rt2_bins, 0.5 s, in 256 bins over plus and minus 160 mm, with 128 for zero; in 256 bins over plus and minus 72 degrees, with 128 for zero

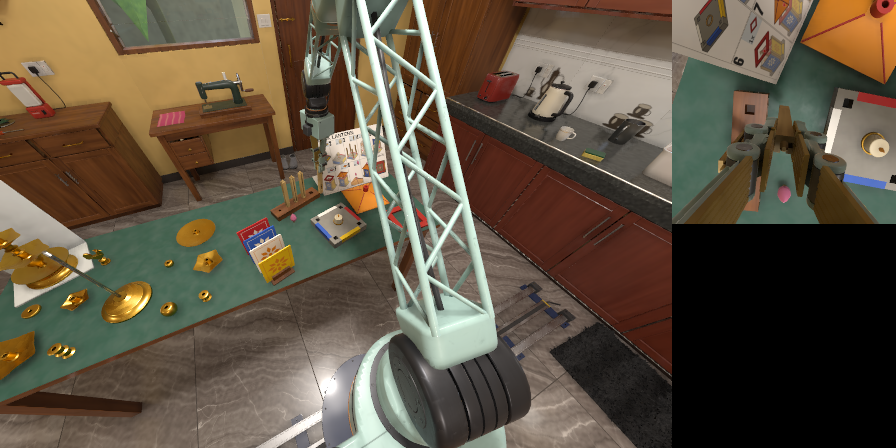R 890 -128 988, 2 0 -100, -96 -28 -2, 17. Camera 51 177 1585, 60 -28 -75, -42 -91 0

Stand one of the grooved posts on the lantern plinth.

0 56 89 134 128 128 123 255
